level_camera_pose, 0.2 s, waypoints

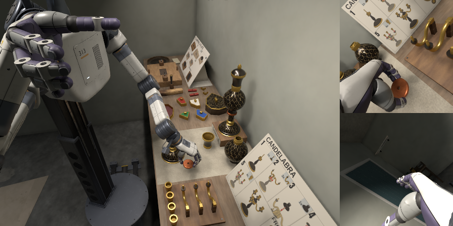R -103 83 259, 96 -2 -29, -29 0 -96, 96, tips 15 -12 123, 21 106 124, 4 106 125, -13 107 122, -28 104 102. L 54 823 655, 1 100 0, -98 1 18, 45, tips 14 -12 124, 24 -72 126, 6 -73 125, -10 -40 59, -21 -40 54. Base. Camera 884, -3 62 79, 100 5 0
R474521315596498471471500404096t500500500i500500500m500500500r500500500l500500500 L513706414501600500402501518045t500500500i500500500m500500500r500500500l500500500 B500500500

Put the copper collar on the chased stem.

L510692422501600500403501522030t502477497i498513497m500509498r500499498l500499498
